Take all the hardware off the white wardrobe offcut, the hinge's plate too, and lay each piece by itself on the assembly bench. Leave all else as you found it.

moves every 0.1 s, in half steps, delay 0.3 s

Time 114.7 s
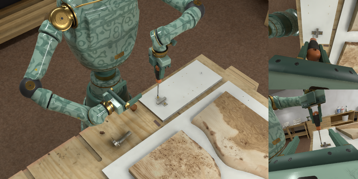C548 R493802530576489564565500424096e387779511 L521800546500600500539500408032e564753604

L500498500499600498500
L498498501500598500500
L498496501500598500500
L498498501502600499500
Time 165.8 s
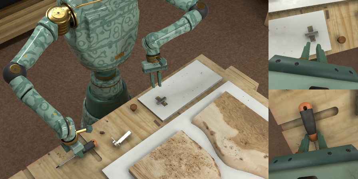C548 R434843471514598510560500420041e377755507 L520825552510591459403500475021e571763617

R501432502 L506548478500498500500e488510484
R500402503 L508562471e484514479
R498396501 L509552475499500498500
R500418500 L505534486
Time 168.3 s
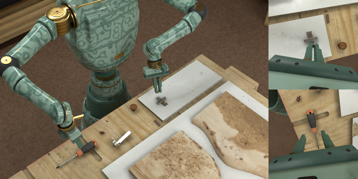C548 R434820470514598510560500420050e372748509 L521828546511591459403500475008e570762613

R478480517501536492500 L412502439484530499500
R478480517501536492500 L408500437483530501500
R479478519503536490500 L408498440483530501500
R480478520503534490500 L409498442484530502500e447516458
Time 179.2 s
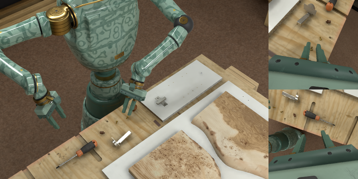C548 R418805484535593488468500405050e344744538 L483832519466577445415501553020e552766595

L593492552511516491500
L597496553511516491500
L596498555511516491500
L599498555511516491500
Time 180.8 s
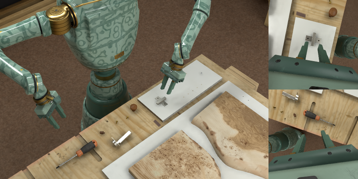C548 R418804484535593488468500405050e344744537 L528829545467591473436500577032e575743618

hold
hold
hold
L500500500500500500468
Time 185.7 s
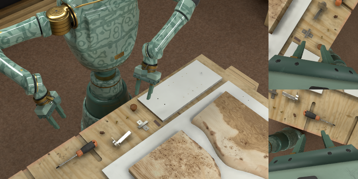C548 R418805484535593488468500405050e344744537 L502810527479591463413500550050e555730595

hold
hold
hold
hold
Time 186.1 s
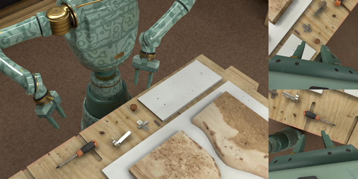C548 R418805484535593488468500405050e344744538 L501805534482591462409500542050e558723600

hold
hold
hold
hold
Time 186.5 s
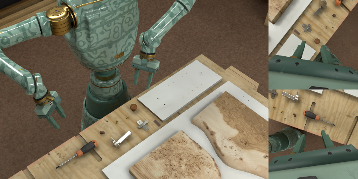C548 R418805484535593488468500405050e344744537 L501805534482591462409500542050e558723600

hold
hold
hold
hold
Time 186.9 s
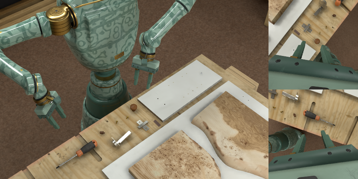C548 R418805484535593488468500405050e344744537 L501805534482591462409500542050e558723600

hold
hold
hold
hold
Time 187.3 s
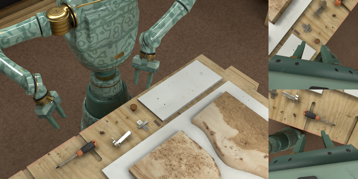C548 R418805484535593488468500405050e344744537 L501805534482591462409500542050e558723600

done
